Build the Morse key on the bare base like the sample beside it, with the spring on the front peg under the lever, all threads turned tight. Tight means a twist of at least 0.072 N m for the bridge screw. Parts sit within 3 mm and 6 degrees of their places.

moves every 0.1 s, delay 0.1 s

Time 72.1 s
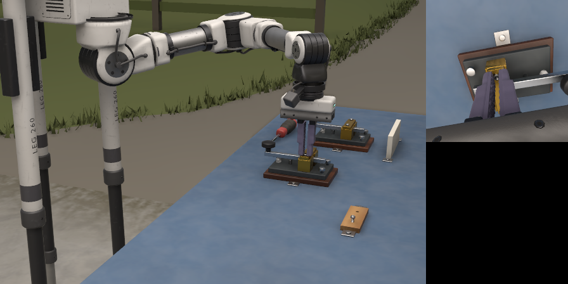C519 R550623583500600500411500545007e514567667

R500501500500561500500
R499501500500561500500
R499501500501562500500
R499501500501562500500
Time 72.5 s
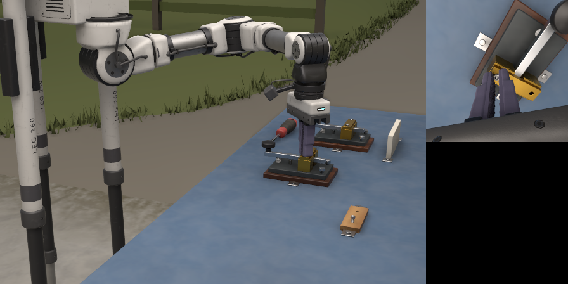C519 R550623583500600499476500597007e515570667

R499501500500562501500e501510500
R500501500500562501500
R501501500500549500500
R500501499500525500500
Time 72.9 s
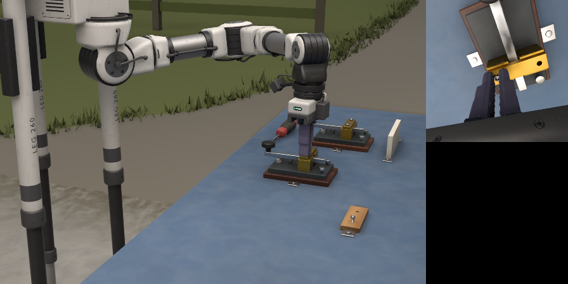C519 R549623583499600500559501581008e515573666

R500501499500507500500
hold
hold
R500501500500500500511
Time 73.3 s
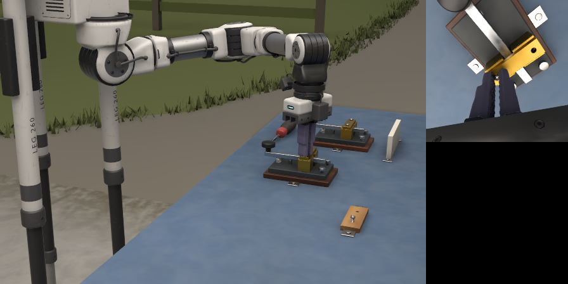C519 R549623583500600500575500566008e515573666

hold
hold
hold
hold
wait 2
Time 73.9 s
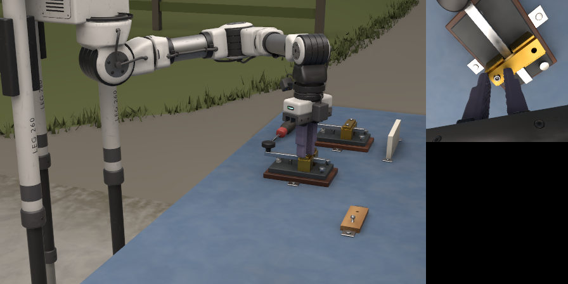C519 R549624583500600500576500565019e515573666

hold
R500492500
R501485497500498500500
R504480482500489500500
R508482467500477500500
R511488458500464500500
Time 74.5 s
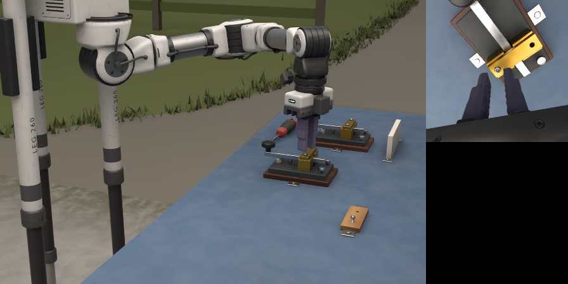C519 R550619581500600500572500570019e516570664

R511495458500455499500
R510500460500451499500
R509502463500450499500
R508503466500449500500
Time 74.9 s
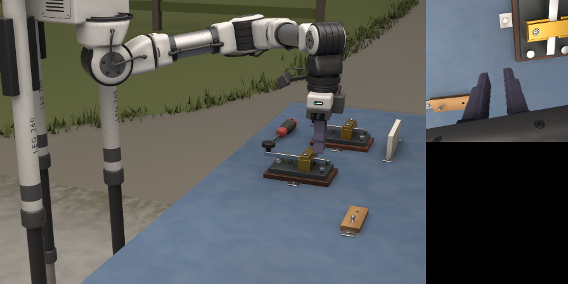C519 R554615564500600500521500598019e522566648

R508503468499449500500
R508504469499450499500
R508505468500450499500
R508507467500449500500
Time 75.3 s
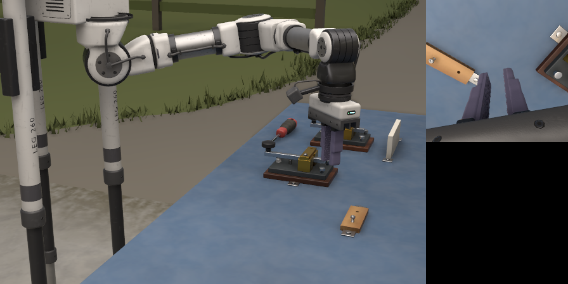C519 R558617550500600500452500588019e525564634

R509508466500449500500
R510510464500450499500
R510512462500452499500
R509518464500459499500
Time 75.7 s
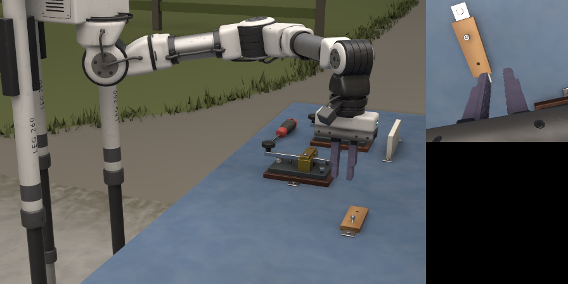C519 R561620536499600500406499534019e525564619

R507521469499469499500
R505520481499482499500
R502515493
R501509500
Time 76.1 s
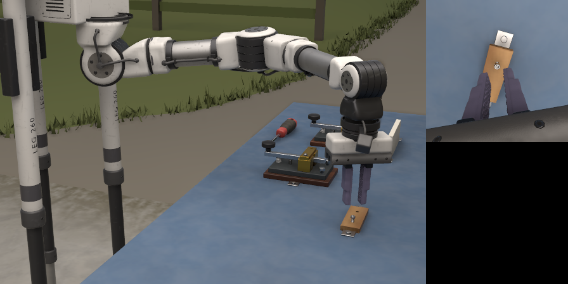C519 R564628523500600500401500489019e524568605

R500503500
R500500500
hold
hold
R499502500
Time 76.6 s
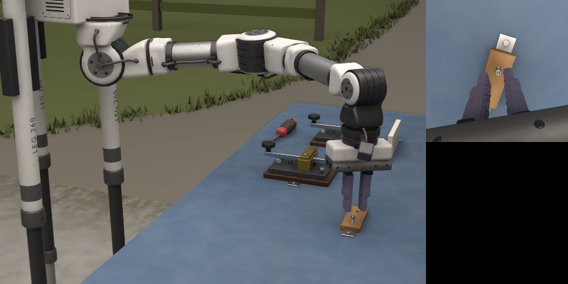C519 R564630523500600500401500488019e524570605

R497505500
R498507500
R499507500
R500506500
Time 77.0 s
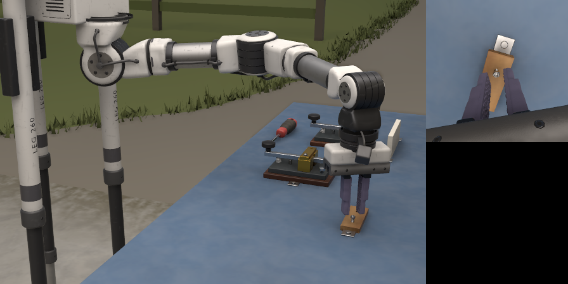C519 R564632523500600500401500488019e524570605

R500506500
R500505500
hold
R500501500
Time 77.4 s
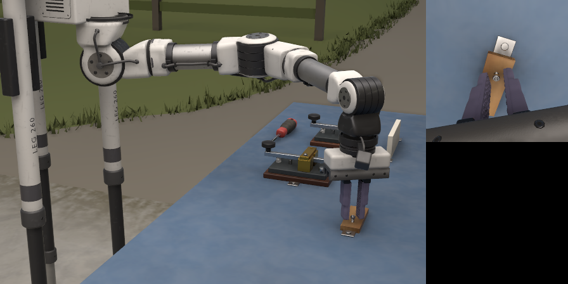C519 R564634523500600500401500488019e524571605

hold
hold
R500500500500500500482
hold
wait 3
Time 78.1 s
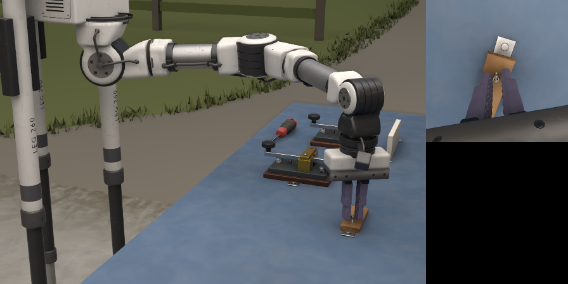C519 R564634523500600500401500488009e524572605

hold
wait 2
R500492500
R500484503500498500500
R498474516500488500500
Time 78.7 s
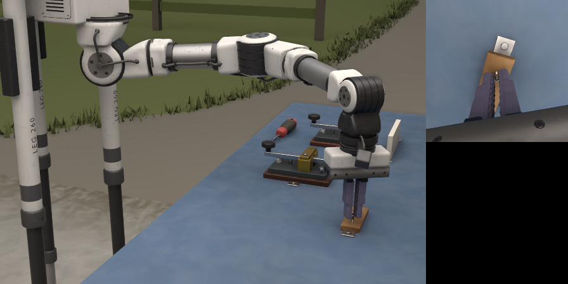C519 R564632523500600500401500488008e524571605

R496471532500475500500
R495472542500462500500
R495479544500452501500
R495485541500447501500e498488541
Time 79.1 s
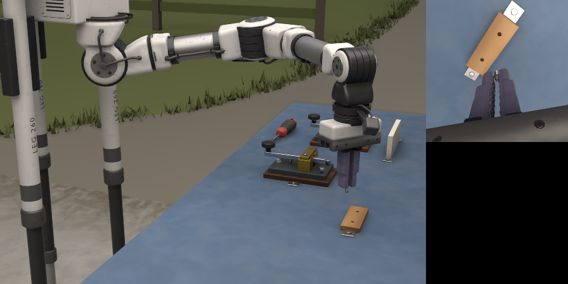C519 R562621536501600500413500450008e525564617

R495488538500446501500
R495490536500446500500
R496491535501446500500
R496493534501446500500
